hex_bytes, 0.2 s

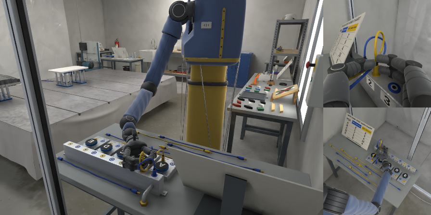R -77 497 709, 32 0 -95, -95 5 -32, 1, tips 0 -14 159, 15 6 160, -15 13 160. Base. Camera 605, 0 34 94, 100 0 0

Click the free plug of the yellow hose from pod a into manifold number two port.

8018067F4800800800DC480077581A8008A880C80086B80E800800800
